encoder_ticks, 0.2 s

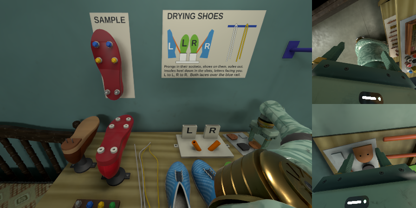R joints 132 123 -98 44 105 -110 95, 16 -806 792, -1 1 -100, -68 73 1, 64. L joints 83 50 -105 141 86 -98 125, 313 177 724, 0 0 -100, 0 -100 0, 110. Torso joints 202. Base. Head -55 25. Camera 182 -76 1267, 52 -74 -42, -82 -57 0
3546,3447,938,2551,3238,792,3126,64,2991,2614,854,3649,3031,928,3475,110,202,0,0,2048,1423,2333

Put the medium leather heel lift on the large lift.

3554,3447,928,2546,3232,803,3119,64,2991,2614,854,3649,3031,928,3475,110,202,0,0,2048,1423,2333
